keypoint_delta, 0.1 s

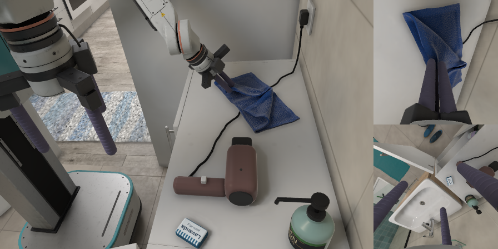R -204 277 325, 0 100 0, 16 0 99, 116. L 67 512 753, 53 83 17, 79 -56 25, 9. Camera 563, -9 65 75, 99 13 0

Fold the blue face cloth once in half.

R500500500500500501500500501 L498499501497502499504497501
